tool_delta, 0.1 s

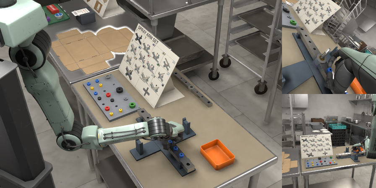R 81 1220 1172, 4 100 6, 55 -7 83, 5, tips 19 39 127, 29 72 130, 8 54 76, -13 52 67. Base. Camera 1265, -3 62 78, 100 4 0

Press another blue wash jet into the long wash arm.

R499500498500500500502t500500500i500502500m500499501r500500500 B500500500
